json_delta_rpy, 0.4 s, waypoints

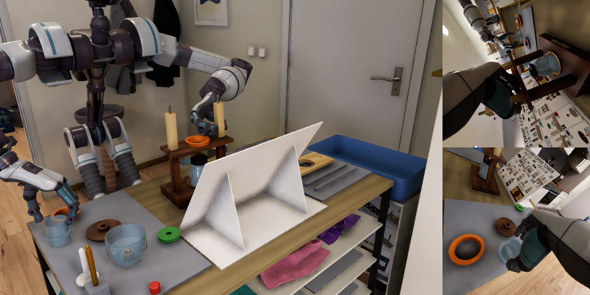R 655 -412 90, 2 2 -100, 69 72 3, 68, tips 21 14 154, 30 102 155, 6 102 154. L 675 129 202, 96 -11 -25, 11 99 -2, 22, tips 18 -37 152, 33 -79 154, 8 -80 154. Base. Camera 1548 -568 588, -72 58 -38, 64 77 -3

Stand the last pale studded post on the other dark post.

{"right": {"position": {"x": 0.0, "y": 0.0, "z": -20.0}, "rotation": {"roll": 0.0, "pitch": 0.0, "yaw": -0.5}, "grip": 0.47, "thumb": {"thumb_x": 0.0, "thumb_y": 7.1, "thumb_z": 0.0}, "index": {"index_x": 0.0, "index_y": -6.7, "index_z": 0.0}, "middle": {"middle_x": 0.0, "middle_y": -6.7, "middle_z": 0.0}}, "left": {"position": {"x": 0.1, "y": -0.2, "z": 0.2}, "rotation": {"roll": 0.1, "pitch": 0.5, "yaw": 0.7}, "grip": 0.30, "thumb": {"thumb_x": 1.7, "thumb_y": 7.9, "thumb_z": 0.0}, "index": {"index_x": 0.0, "index_y": -7.4, "index_z": 0.1}, "middle": {"middle_x": 1.0, "middle_y": -7.8, "middle_z": 0.0}}, "base": {"forward": -0.3, "left": -0.4, "turn_left": 0.0}}
